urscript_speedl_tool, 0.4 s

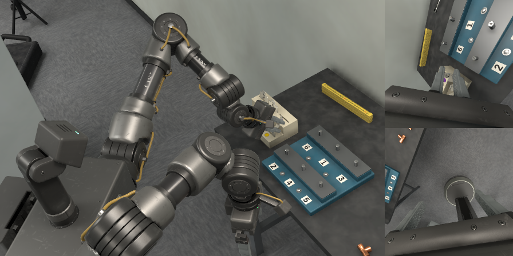R -51 1008 683, 0 100 0, -27 0 -96, 110. L 55 1204 1203, 63 71 33, -56 70 -44, 19. Camera 1349, -13 69 71, 98 18 0

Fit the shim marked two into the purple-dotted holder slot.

speedl(in_tool([0.000, 0.000, 0.000, 0.00, 0.00, 0.00]), a=5) # right
rq_move(0) # right
speedl(in_tool([-0.066, -0.071, 0.017, 0.10, 0.03, -1.47]), a=5) # left
rq_move(255) # left
